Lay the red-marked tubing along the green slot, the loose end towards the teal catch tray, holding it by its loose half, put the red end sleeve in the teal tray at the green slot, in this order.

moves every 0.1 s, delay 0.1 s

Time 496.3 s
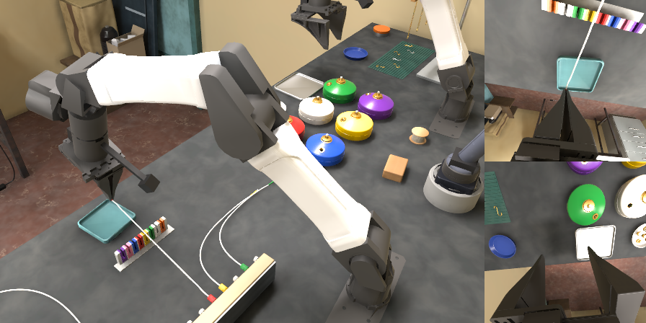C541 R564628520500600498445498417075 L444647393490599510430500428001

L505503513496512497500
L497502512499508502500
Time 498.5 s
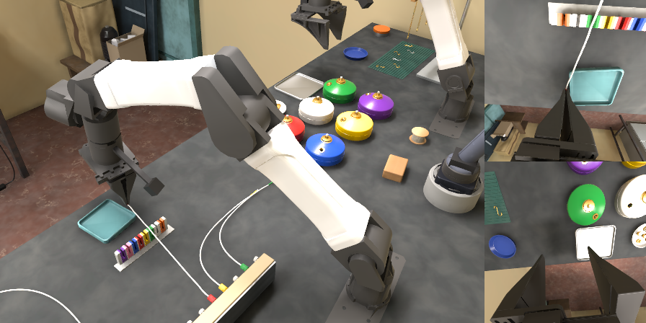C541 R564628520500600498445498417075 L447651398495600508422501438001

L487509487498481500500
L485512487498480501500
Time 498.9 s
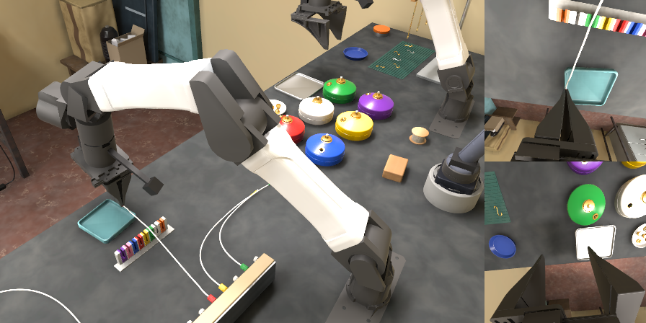C541 R564628520500600498445498417075 L445651395494600507430501428001

L494525496497487500500
L494524497
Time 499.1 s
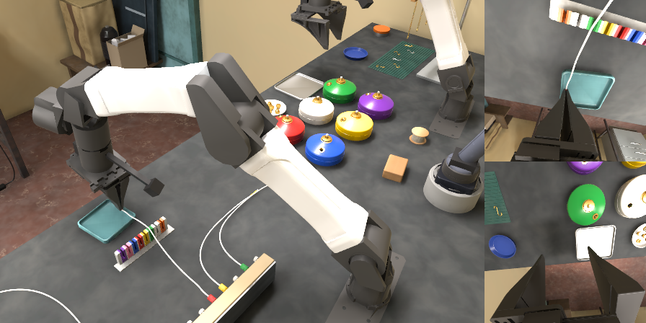C541 R564628520500600498445498417075 L444652394494600506435501424001

L494523497
L493520497
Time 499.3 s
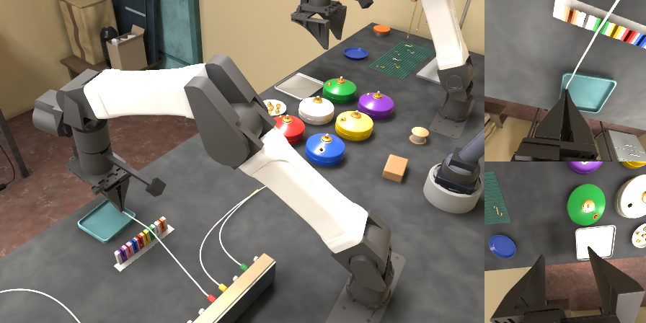C541 R564628520500600498445498417075 L444654394494600505438501421001

L493519497499496501500
hold
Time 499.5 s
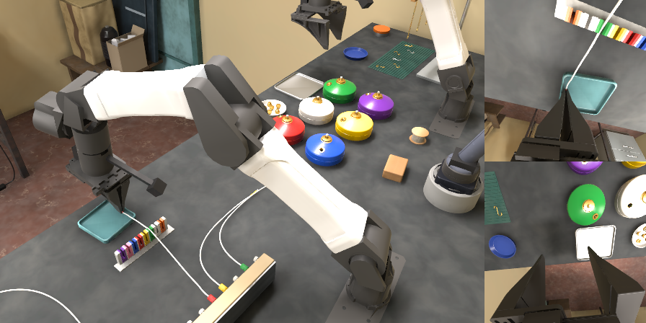C541 R564628520500600498445498417075 L444654394494600505440500420001

hold
L493498499501500504500
L492481501504503506500
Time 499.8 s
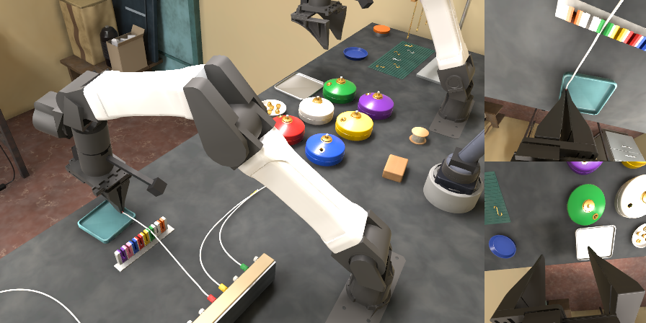C541 R564628520500600498445498417075 L444654394494600505440500420001

L492475501505506507500
L493472502506509507500
L497472507506516507500
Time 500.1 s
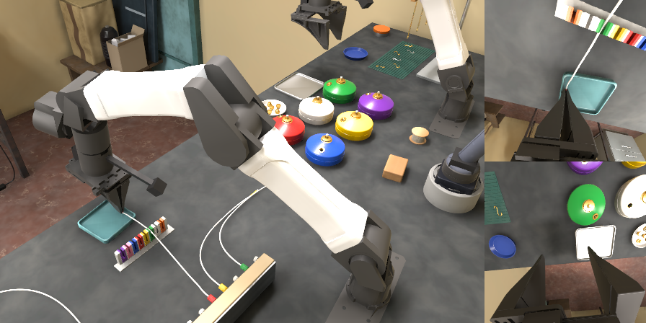C541 R564628520500600498445498417075 L444654394493600505439500420001

L503476513506523506500
L509482516506534504500
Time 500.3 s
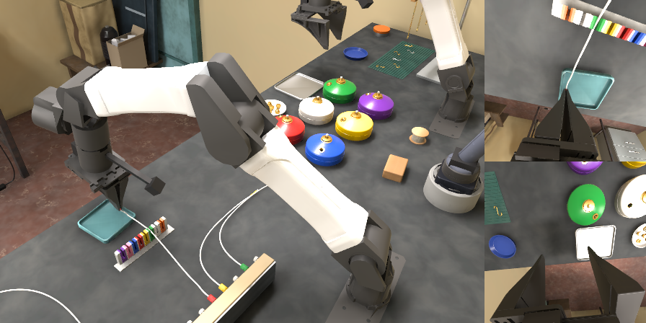C541 R564628520500600498445498417075 L444651394492599507436500423001

L514487516504544502500
L521491515499555498500
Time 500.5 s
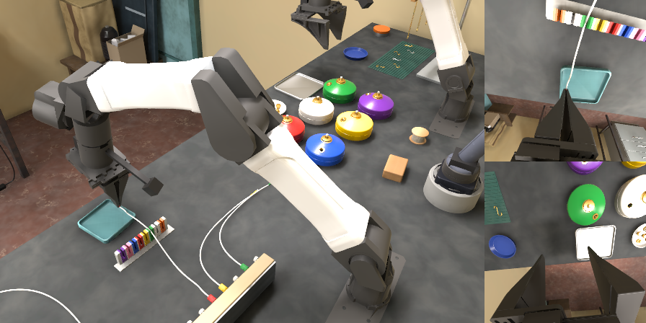C541 R564628520500600498445498417075 L444649394491599509429500430001

L525490511494563496500
L528488508489568495500
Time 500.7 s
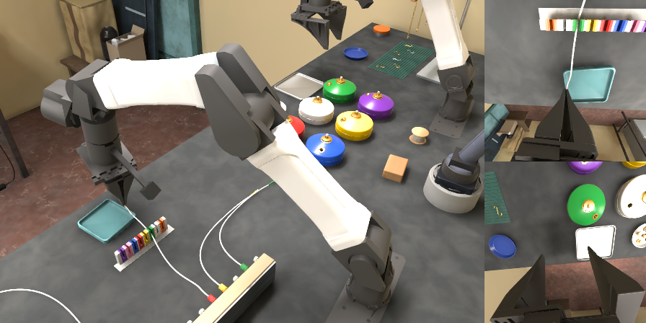C541 R564628520500600498445498417075 L447650396495599510416501446001

L530486505485570496500
L524485503484569500500
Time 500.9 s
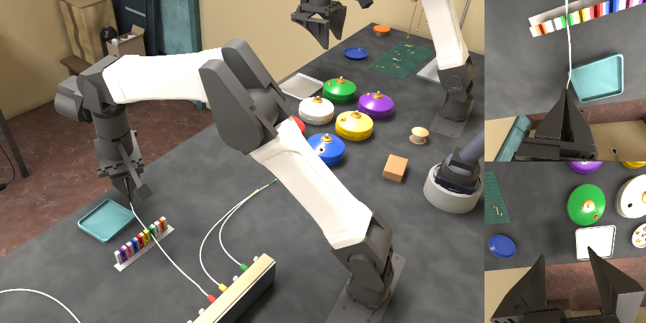C541 R564628520500600498445498417075 L450650399499600508404502472001

L516484501486566504500
L510485498488561507500
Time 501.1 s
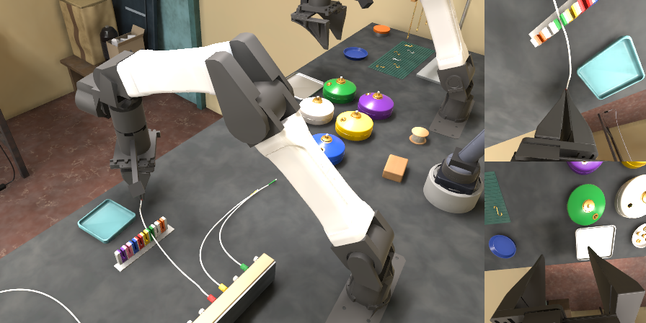C541 R564628520500600498445498417075 L456651400504600501400504502001

L506486495490557509500
L502488496492550510500
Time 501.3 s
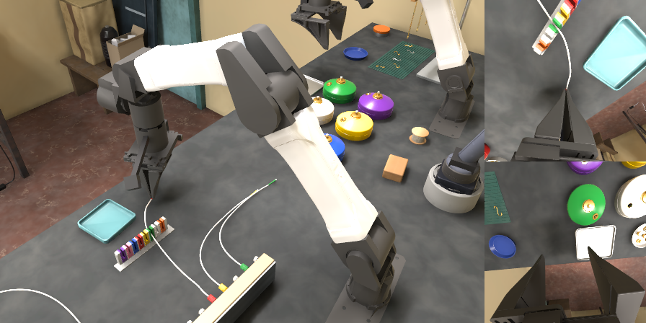C541 R564628520500600498445498417075 L460650400504600494405506530001

L498489498494542510500
L493489502496531509500
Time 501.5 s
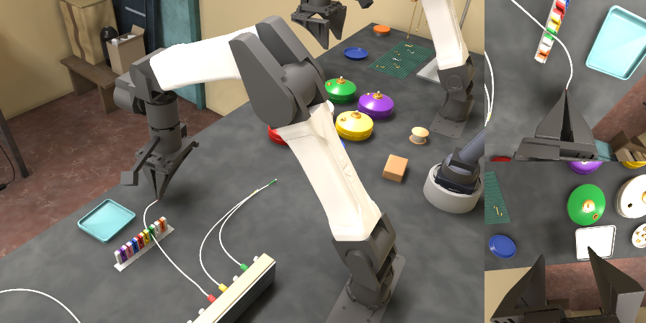C541 R564628520500600498445498417075 L463650398501599489415507551001

L490491504
L490498502500508503500
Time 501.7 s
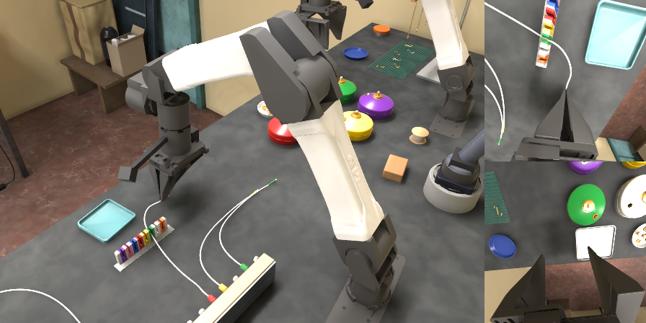C541 R564628520500600498445498417075 L464650397498599487424507565001

L492506498501497499500
L491508497502486496500
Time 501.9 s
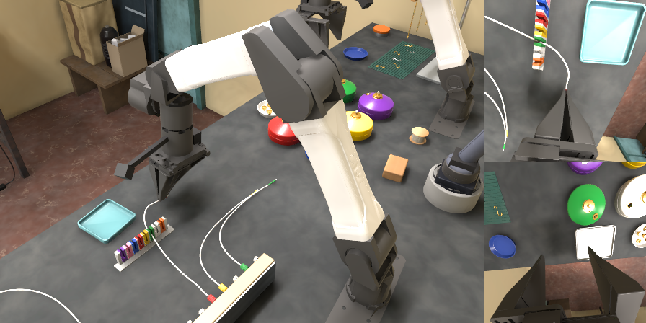C541 R564628520500600498445498417075 L463650398496599486428506569001

L488508500504476495500
L484508501506463494500
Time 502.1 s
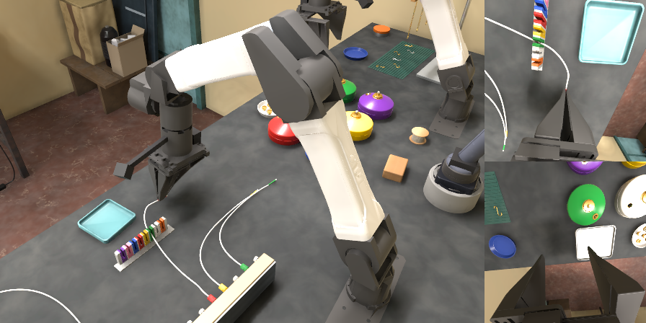C541 R564628520500600498445498417075 L463650397496599486427507568001

L487507500508454493500
L489506499509446493500
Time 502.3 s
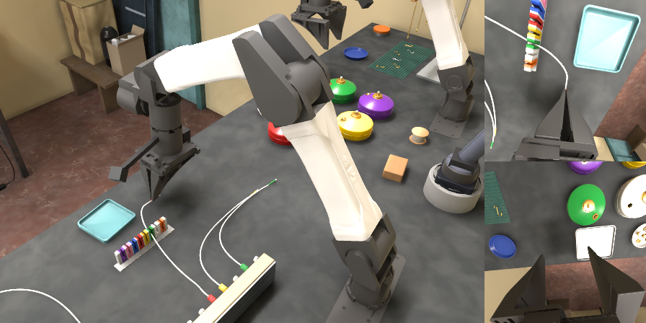C541 R564628520500600498445498417075 L459651398498599489419505559001

L491507498510440494500
L490507496509432495500
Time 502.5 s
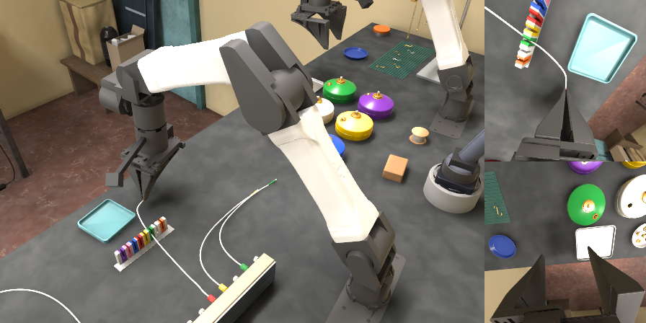C541 R564628520500600498445498417075 L455650398501600493408503540001

L488508494509426497500
L480507491508422502500
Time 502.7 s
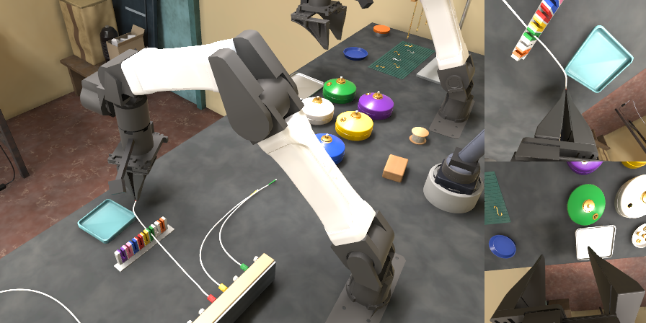C541 R564628520500600498445498417075 L452651398502600498401503514001

L473506488507422506500
L472507487505427507500
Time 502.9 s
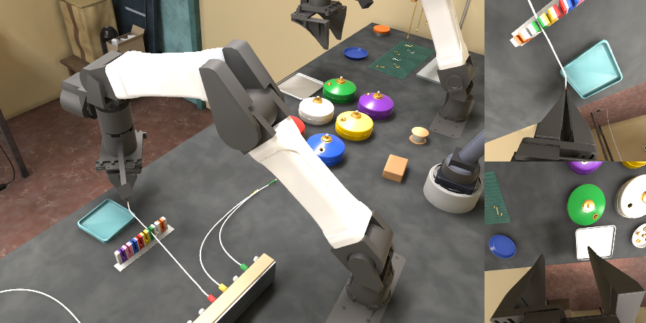C541 R564628520500600498445498417075 L448651396501600503402502481001

L474509489504436508500
L479511494503452507500
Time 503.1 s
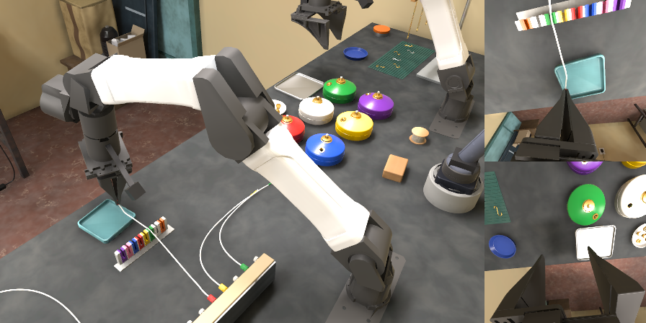C541 R564628520500600498445498417075 L445651392498600504414500449001

L484515500501468506500
L493520502499482501500
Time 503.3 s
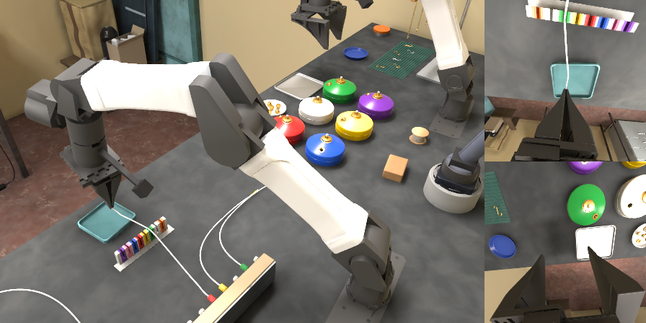C541 R564628520500600498445498417075 L443650390494600505430499428001

L500523502497490497500
hold
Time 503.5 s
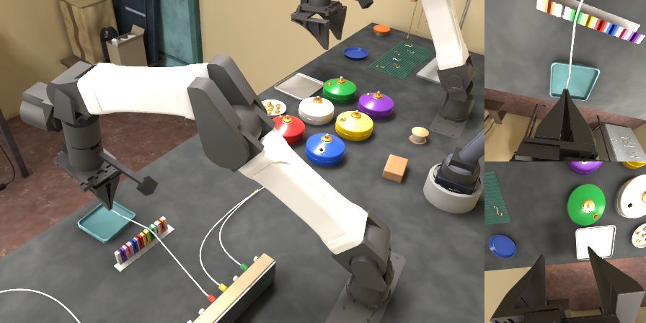C541 R564628520500600498445498417075 L442650391492600505439499421001

L500517501
hold
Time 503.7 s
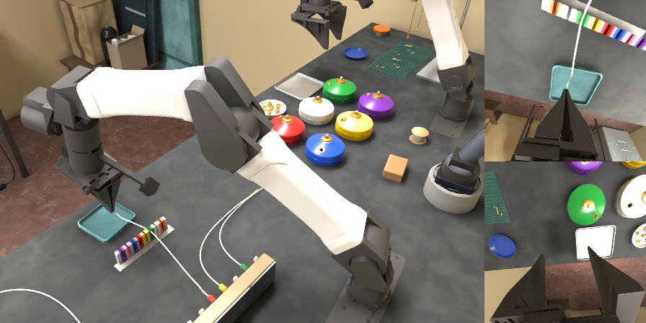C541 R564628520500600498445498417075 L443653391495600504441500419001

L500512500
L503516499497499498500
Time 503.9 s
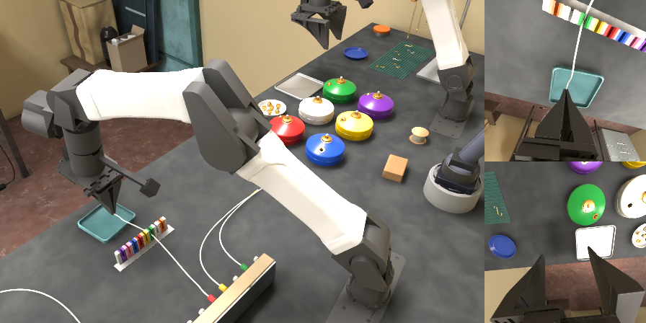C541 R564628520500600498445498417075 L441651391492600505442499419001

L502519499496502497500
L501522499496505497500
